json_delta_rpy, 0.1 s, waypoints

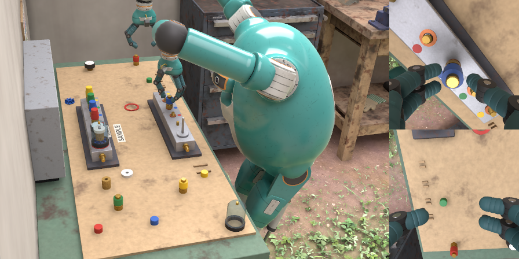R 420 -299 201, 1 0 -100, 98 18 1, 54, tips 0 -36 134, 12 34 134, -12 35 134. L 336 -63 110, 0 1 -100, 85 -53 0, 29, tips 0 23 146, 12 -23 147, -12 -23 147. Base. Camera 444 1580 973, -11 -85 -52, -99 10 5

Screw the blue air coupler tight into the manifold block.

{"right": {"position": {"x": 0.0, "y": -0.2, "z": -0.6}, "rotation": {"roll": -0.2, "pitch": -0.3, "yaw": 0.3}, "thumb": {"thumb_x": 0.0, "thumb_y": 0.3, "thumb_z": -0.5}, "index": {"index_x": 0.0, "index_y": 0.3, "index_z": 0.1}, "middle": {"middle_x": 0.0, "middle_y": 0.5, "middle_z": -0.3}}, "left": {"position": {"x": 0.1, "y": 0.6, "z": -0.7}, "rotation": {"roll": -0.1, "pitch": 0.0, "yaw": 54.2}, "thumb": {"thumb_x": 0.0, "thumb_y": -0.5, "thumb_z": -0.1}, "index": {"index_x": 0.0, "index_y": 0.8, "index_z": -0.1}, "middle": {"middle_x": 0.0, "middle_y": 0.4, "middle_z": -0.1}}, "base": {"forward": -0.5, "left": -0.2, "turn_left": 0.0}}
